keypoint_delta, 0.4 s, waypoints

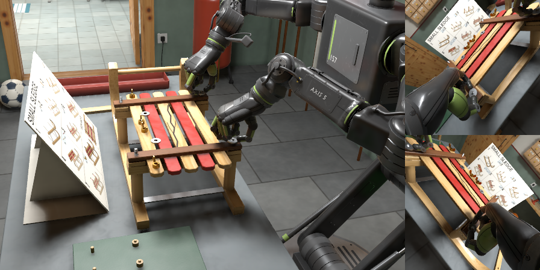R 15 546 1203, 0 100 1, -81 0 -59, 8, tips 18 30 107, 18 63 108, 7 44 64, -10 41 57, -22 41 52. L 91 547 932, 0 100 0, 100 0 -8, 8, tips 18 -30 107, 18 -63 108, 6 -43 64, -10 -41 57, -22 -41 51. Base. Camera 703, 2 49 87, 100 -4 0

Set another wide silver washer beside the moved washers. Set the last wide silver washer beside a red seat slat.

R498486499494500495507500505t500504498i500495498m500501499r499501499l500501499 L498486500492500501508500500t500495498i500505498m500499499r500497498l500499499 B500500500
